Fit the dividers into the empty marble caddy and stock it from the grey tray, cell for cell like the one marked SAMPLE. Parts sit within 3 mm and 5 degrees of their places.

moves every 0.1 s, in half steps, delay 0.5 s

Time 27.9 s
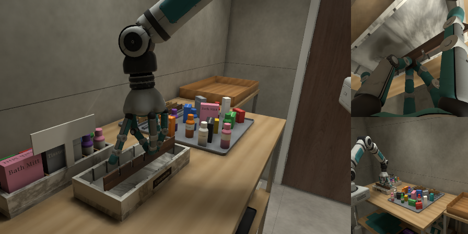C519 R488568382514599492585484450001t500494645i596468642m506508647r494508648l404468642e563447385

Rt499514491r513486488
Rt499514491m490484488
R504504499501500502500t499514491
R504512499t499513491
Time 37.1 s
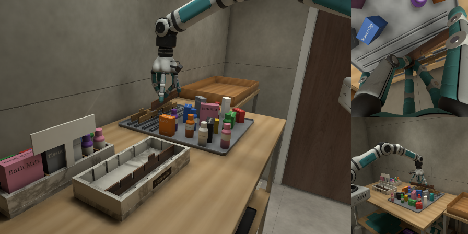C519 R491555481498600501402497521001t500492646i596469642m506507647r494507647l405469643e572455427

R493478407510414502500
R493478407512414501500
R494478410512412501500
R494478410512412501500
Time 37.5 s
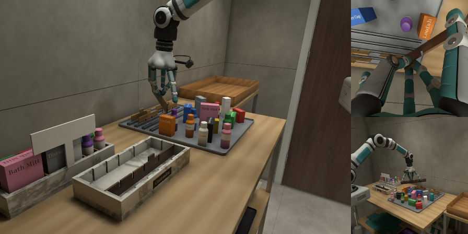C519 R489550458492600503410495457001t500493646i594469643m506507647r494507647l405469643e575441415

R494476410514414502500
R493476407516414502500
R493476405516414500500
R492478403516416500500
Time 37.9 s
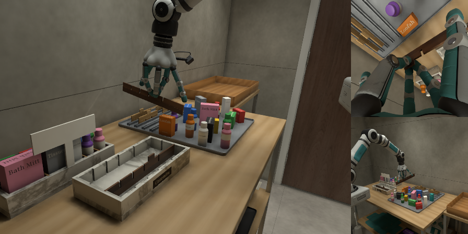C519 R487545438488599506456500410001t500493646i594469643m506507647r494507647l405469643e578433404

R491480399516416500500r511488490
R493492391519416499500
R493512391521420499500
R494548418515440500500
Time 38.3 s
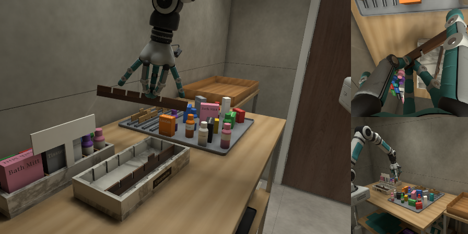C519 R485540417482598508520512403001t500493646i594469643m506507647r494507647l405469643e582427394

R496578451508464500500
R499586479502484500500
R503574495500496500500
R506556501
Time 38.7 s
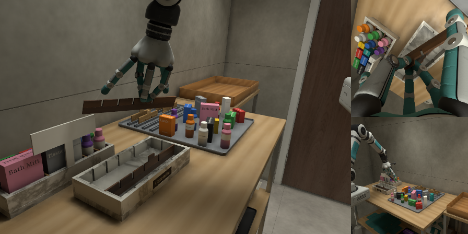C519 R482540394478597510573524436001t500493646i594469643m506507647r494507647l405469643e583425385

R504538501
R501518502
hold
hold
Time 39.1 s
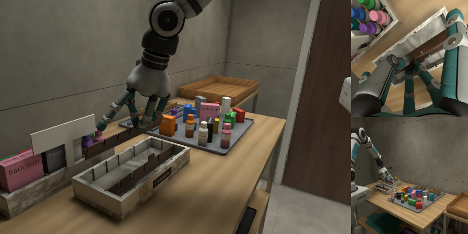C519 R481557387477597510583525450001t500493646i594469643m506507647r494507647l405469643e576432382

R504496501
R504498501
R504504501497500497500
R504510501495502495500
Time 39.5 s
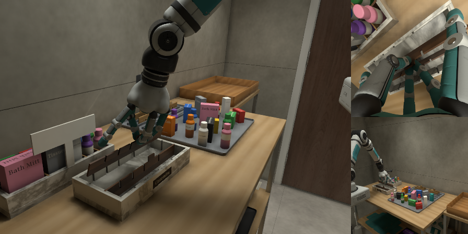C519 R481562387476597510583525450001t500493646i594469643m506507647r494507647l405469643e573434382

R503510503495502497500
R504506501
R506500500500500500500
R507500498
R507500498
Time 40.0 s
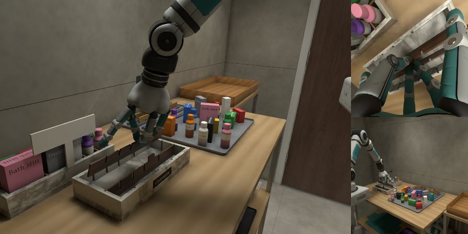C519 R482564387479597509583523449001t500493646i594469643m506507647r494507647l405469643e572435382

R507500498
R507498498
R507498498
R502500500500502500500
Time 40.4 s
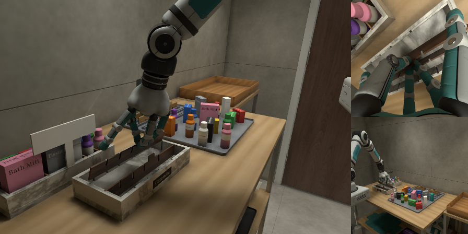C519 R482565387479597508583522449001t500493646i594469643m506507647r494507647l405469643e572436382

R497500505500502498500
R497500505
hold
hold
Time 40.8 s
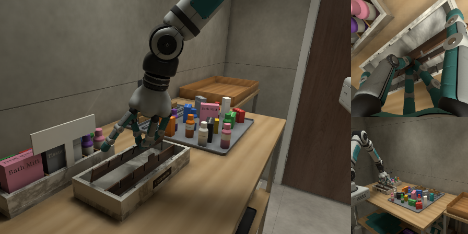C519 R483565386479597508583522449001t500493646i594469643m506507647r494507647l405469643e572435382

hold
R496500509492502483500
R488502514483502469500
R489502510484500475500
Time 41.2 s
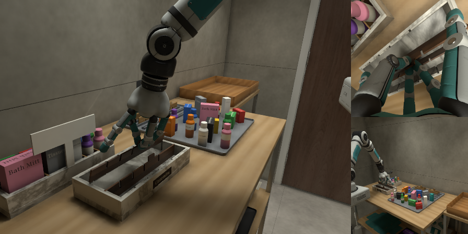C519 R483566387480598508583521448001t500493646i594469643m506507647r494507647l405469643e571436382

R499502504493498488500
R504498499
R505498497500498498500m489487489r511489490
hold
R504500501502496500500
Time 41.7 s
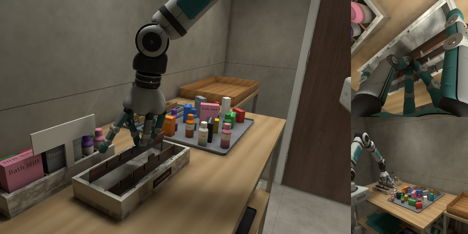C519 R481566388494600501584506446001t500493646i594469643m506507647r494507647l405469643e566443385

R504500499502496500500
hold
R500498500499500496500
R498500501498502493500
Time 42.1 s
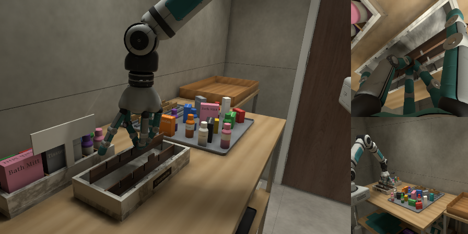C519 R481567388498600500585502447001t500493646i594469643m506507647r494507647l405469643e565444385

R498500501497502495500
hold
hold
hold
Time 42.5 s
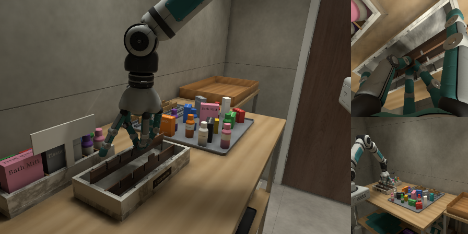C519 R481567387498600501586502449001t500493646i594469643m506507647r494507647l405469643e565444385

R501506502499500498500
R501514504498500493500
R500516502498500493500
R500516502498500493500
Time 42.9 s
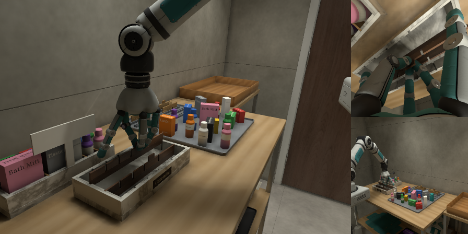C519 R481567387501600499585499448001t500493646i594469643m506507647r494508647l405469643e564446385

R502516500500500500500
R504514501502500507500
R504510499504500509500
R504508499504500507500
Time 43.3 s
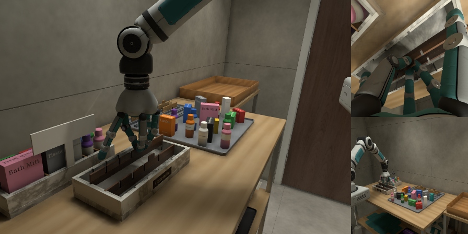C519 R481569388504600498585495448001t500493646i594469643m506507647r494508647l405469643e562449386

hold
R504500501500500502500
Rm488488490
R504500501
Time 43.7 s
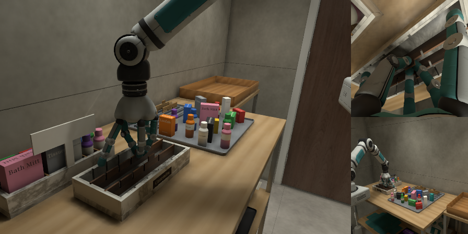C519 R481573388503600499585497448001t500493646i594469643m506507647r494508647l405469643e561450385

Rt500500498m502503500r498503500
Rt500494500
Rm503503500r498503500
Rt500494500i501500499m503503500r498504500
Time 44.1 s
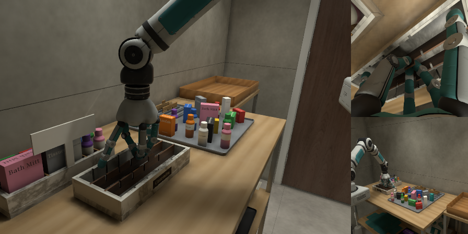C519 R481574388501600500585500448001t500493646i594469643m506507647r494507647l405469643e562449385

Rt500494500m502503500r498503500
Rt500496501
Rt500499501
hold
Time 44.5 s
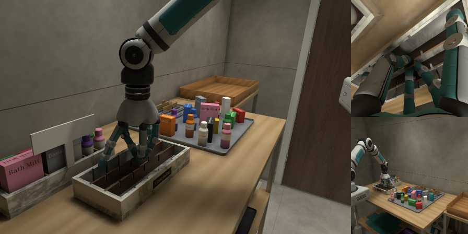C519 R481574388501600500585499448009t500488646i594469643m508510647r492510647l405469643e562449385

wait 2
R502484500
R502468500
R504456501m500501499
R504450501
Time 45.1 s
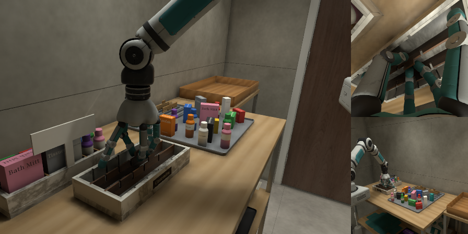C519 R481574388501600500585499448016t500484646i595469642m510512647r490513647l405469643e562449385

R501438502
R502424507500502500500
R502408525502516500500
R500404548502536500500
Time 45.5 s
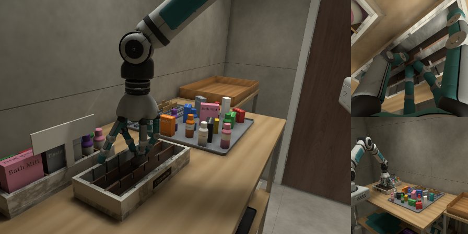C519 R481569388500600500585500448016t500484646i595469642m510512647r490513647l405469643e564446385

R499432576500562502500
R500470599500580502500
R499498603500588502500
R500510599501590504500
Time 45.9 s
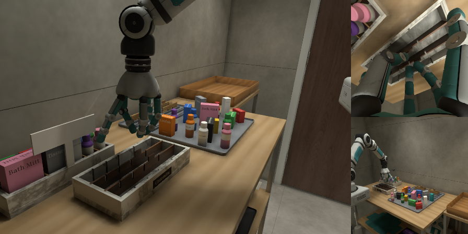C519 R481553390500600501583500444017t500484647i595469642m510513646r490513647l405469643e569439386

R501518593501590504500
R500518589501590504500
R499520586499590504500
R499520584499590506500
